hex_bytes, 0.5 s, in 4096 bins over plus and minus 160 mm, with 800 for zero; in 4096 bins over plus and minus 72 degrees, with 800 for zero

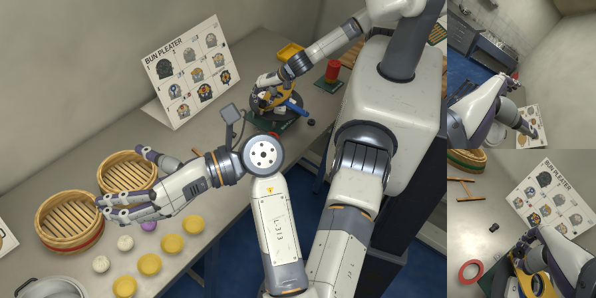R 196 1085 1232, 0 100 -1, -94 0 33, 21, tips 15 28 124, 24 65 125, 6 64 125, -10 42 56, -22 41 51. L -137 553 440, -90 22 37, 37 -4 93, 96, tips 15 12 123, 21 -106 124, 4 -106 125, -13 -107 122, -28 -104 102. Base. Camera 1220, 3 74 67, 100 -4 0

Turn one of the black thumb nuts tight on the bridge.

7EA8098007F77F7DD4EDD800800800800800800800800800800800800800800800800800800800800800000800800800800800800800800800800800800800800800800800800
